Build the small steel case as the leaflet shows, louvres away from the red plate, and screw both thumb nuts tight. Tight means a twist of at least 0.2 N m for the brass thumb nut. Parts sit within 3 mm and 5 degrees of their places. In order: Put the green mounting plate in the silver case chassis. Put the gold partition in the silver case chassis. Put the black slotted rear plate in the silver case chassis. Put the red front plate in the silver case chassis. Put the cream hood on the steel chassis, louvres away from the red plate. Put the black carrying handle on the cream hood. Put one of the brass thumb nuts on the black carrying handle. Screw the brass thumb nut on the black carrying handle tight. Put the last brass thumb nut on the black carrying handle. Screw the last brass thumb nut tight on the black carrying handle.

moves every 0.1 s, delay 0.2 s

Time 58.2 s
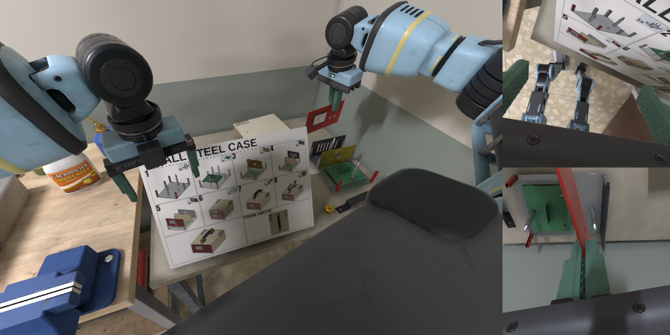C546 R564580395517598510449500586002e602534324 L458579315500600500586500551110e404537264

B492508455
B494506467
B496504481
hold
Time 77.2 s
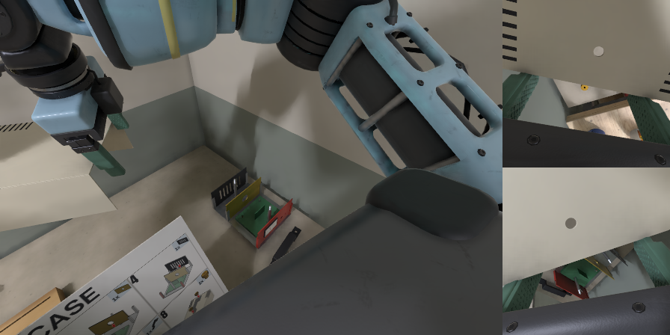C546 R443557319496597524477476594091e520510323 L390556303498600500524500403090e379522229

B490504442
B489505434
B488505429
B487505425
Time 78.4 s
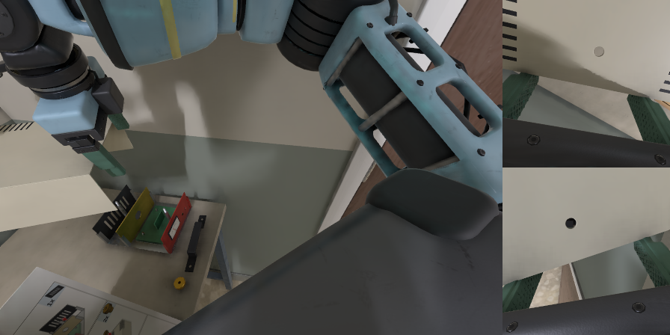C546 R443557319495597524477476594091e518510323 L391556303498600500524500403090e378522228

B494502463
B496502474
B498501485
hold
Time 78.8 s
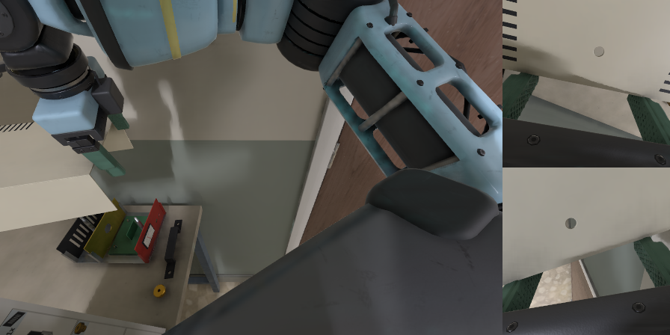C546 R443557319495597524477476594091e519510323 L390556303498600500524500403090e378522229

hold
hold
hold
R490501496500502502500 L512502504
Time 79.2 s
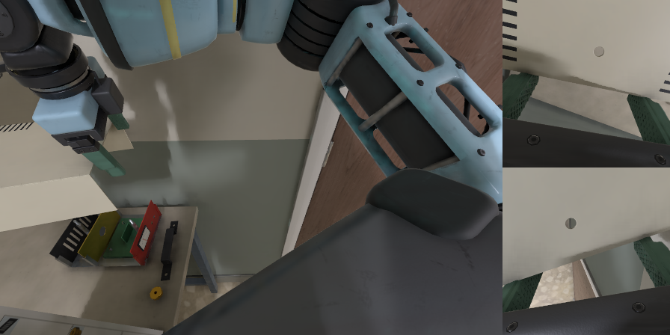C546 R443557319496597524477476594091e521510322 L391556303498600500524500403090e378522230

R489507496500503502500 L510508506500502498500
R487517498500504501500 L507518511500504498500
R485525499501506501500 L505526514501506498500
R483532499501507502500 L503532516500507498500
R481534499500507502500 L502534517500507498500
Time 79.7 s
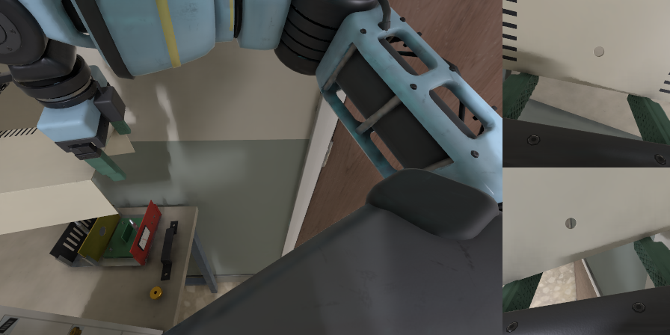C546 R442561319496597524479476595091e519512323 L389560305498600499521500402090e378525231

R480536500500507502500e480517495 L501536517500507498500
R479537500501508502500e480517493 L500538518500508498500e505516513
R479537500501508502500e480519493 L501538517500508498500e506515513
R480535500501507502500 L502536516500507498500
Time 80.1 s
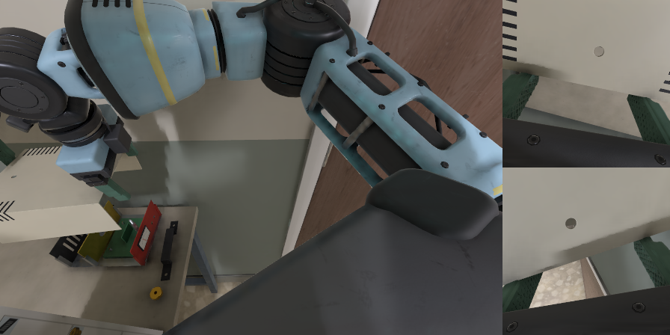C546 R439575320499597524486476596091e514520323 L385574310498600500514500401090e378533235

R482532500501506503500 L505535513500506498500
R484529500501505503500 L507532511500505498500
R487526500 L510528508
R489522499500502502500 L512523505
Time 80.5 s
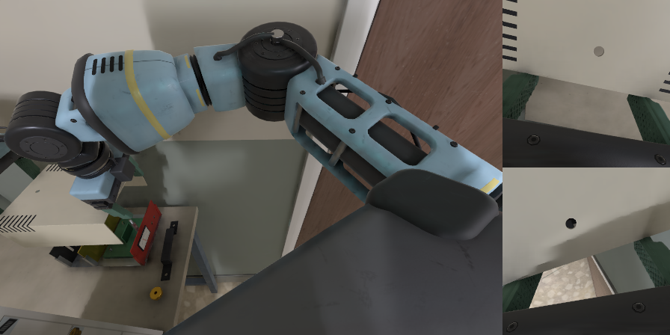C546 R433594321501597525496476597091e508529322 L379592316498600500503500400090e380540239

R491513498 L514516503
R491506498 L514509503500501498500
hold
hold
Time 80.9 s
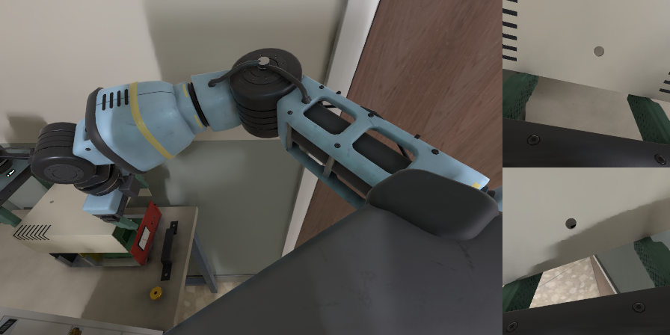C546 R432604321502597524499476597091e506535321 L378602318498600500501500400090e381545240

L515499502
hold
R492497499
hold
L515500503
R492498499 L515502503499501497500
R492502498500501501500e493499494 L515505502
